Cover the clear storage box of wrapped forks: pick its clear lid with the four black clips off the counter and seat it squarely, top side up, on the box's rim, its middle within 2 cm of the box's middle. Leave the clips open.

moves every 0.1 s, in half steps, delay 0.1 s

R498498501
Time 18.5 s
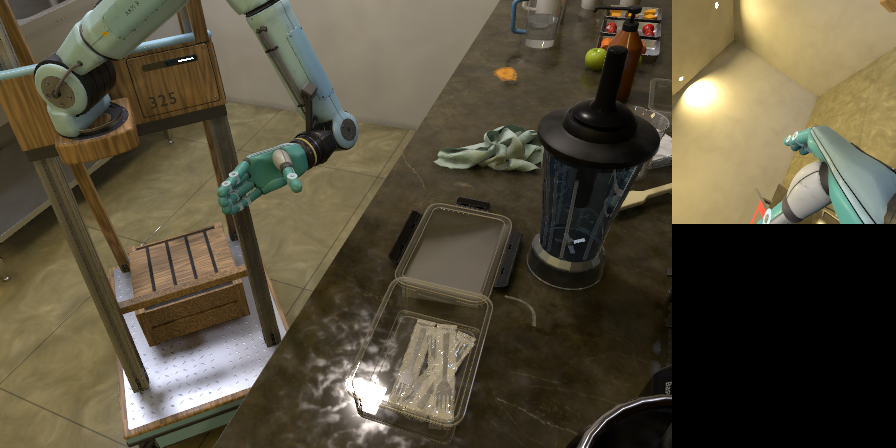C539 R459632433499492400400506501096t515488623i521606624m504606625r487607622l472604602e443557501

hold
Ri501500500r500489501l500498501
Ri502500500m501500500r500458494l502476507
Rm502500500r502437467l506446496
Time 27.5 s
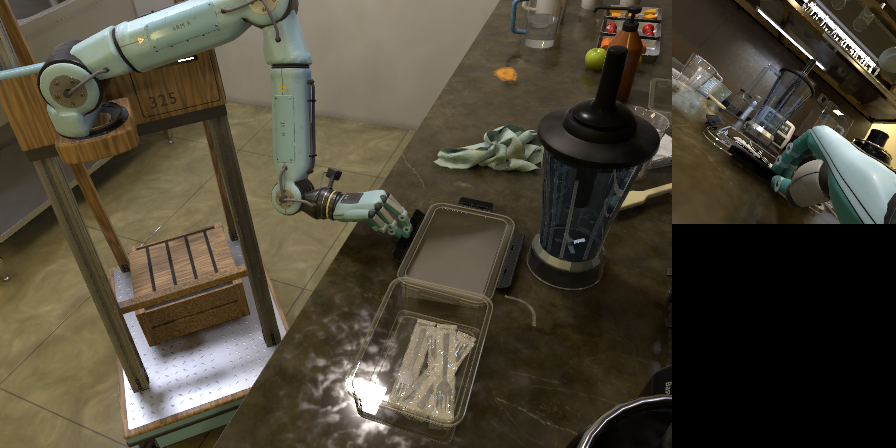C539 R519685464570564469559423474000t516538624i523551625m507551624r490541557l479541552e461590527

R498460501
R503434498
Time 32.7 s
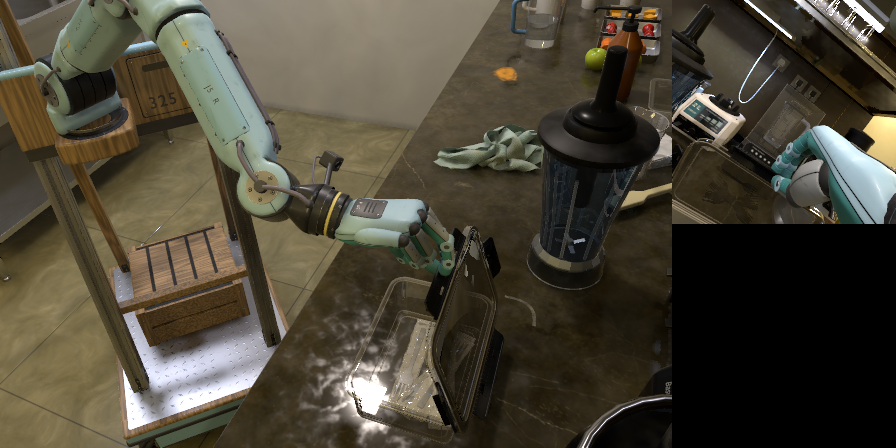C539 R518631384562575478570434472000t516538624i523551625m507551624r490543556l478542551e423556465

R394572547496498491500
R406586543496500491500
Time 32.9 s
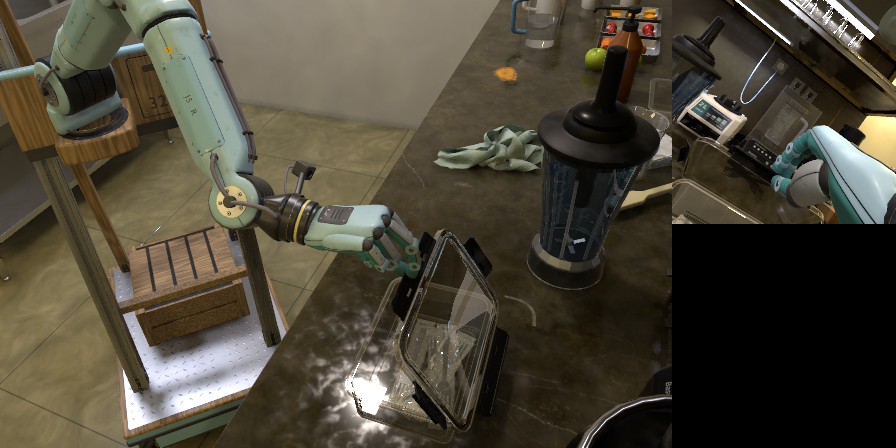C539 R508637388564573477568432474000t516538624i523551625m507551624r490543556l478542551e421554465

R416594536496500491500
R434596531497500492500
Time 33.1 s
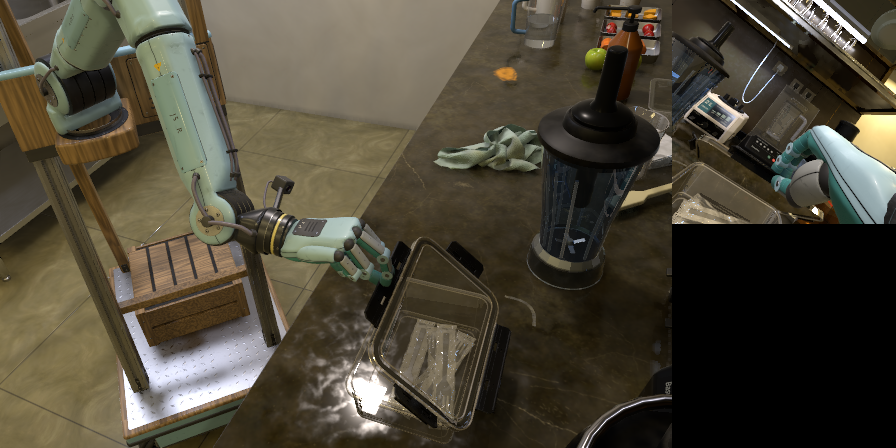C539 R501645391566571476566429474000t516538624i523551625m507551624r490543556l478542551e421556463

R448590524497498492500
R461580517497498492500e518556466
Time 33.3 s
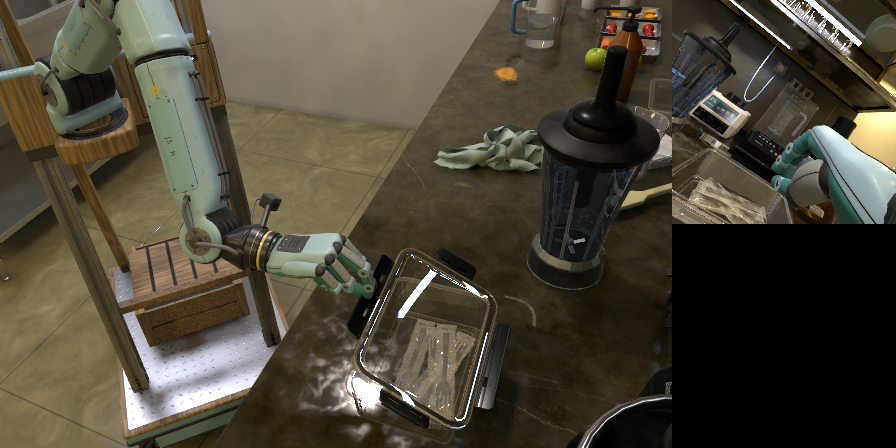C539 R496653393568569475564428475000t516538624i523551625m507551624r490543556l478542551e422560459

R472572512497498492500
R482558510498500494500
